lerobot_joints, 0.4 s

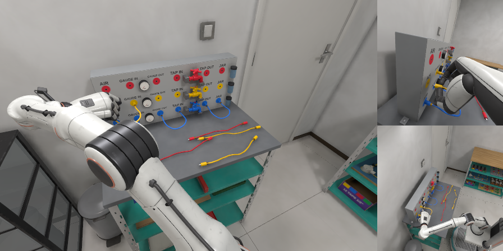R joints -35 38 65 -101 113 98, 747 173 141, 48 -33 -81, 2 -92 38, 0, tips 25 51 154, 26 79 156, 9 64 89, -14 61 80, -31 59 72. Torso joints 357. Base. Head -23 38. Camera 21 124 586, 72 -31 -62, -40 -92 0
{"j1.pos": -34.7, "j2.pos": 38.2, "j3.pos": 65.3, "j4.pos": -100.8, "j5.pos": 112.6, "j6.pos": 98.2, "grip.pos": 0, "thumb_x.pos": 24.8, "thumb_y.pos": 50.8, "thumb_z.pos": 153.8, "index_x.pos": 26.0, "index_y.pos": 79.5, "index_z.pos": 155.8, "middle_x.pos": 9.4, "middle_y.pos": 64.3, "middle_z.pos": 88.7, "ring_x.pos": -14.1, "ring_y.pos": 60.7, "ring_z.pos": 79.9, "little_x.pos": -31.1, "little_y.pos": 59.3, "little_z.pos": 72.5, "t1.pos": 357.5, "forward.pos": 0.0, "left.pos": 0.0, "turn_left.pos": 0.0, "pan.pos": -23.5, "tilt.pos": 38.5}

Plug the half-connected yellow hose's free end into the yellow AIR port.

{"j1.pos": -34.7, "j2.pos": 41.2, "j3.pos": 62.3, "j4.pos": -104.5, "j5.pos": 116.8, "j6.pos": 96.5, "grip.pos": 0, "thumb_x.pos": 27.1, "thumb_y.pos": 63.7, "thumb_z.pos": 147.9, "index_x.pos": 27.8, "index_y.pos": 69.1, "index_z.pos": 149.9, "middle_x.pos": 9.4, "middle_y.pos": 64.4, "middle_z.pos": 88.7, "ring_x.pos": -14.3, "ring_y.pos": 61.0, "ring_z.pos": 79.6, "little_x.pos": -30.6, "little_y.pos": 59.3, "little_z.pos": 72.5, "t1.pos": 357.5, "forward.pos": 0.1, "left.pos": 0.0, "turn_left.pos": 0.0, "pan.pos": -23.4, "tilt.pos": 38.5}
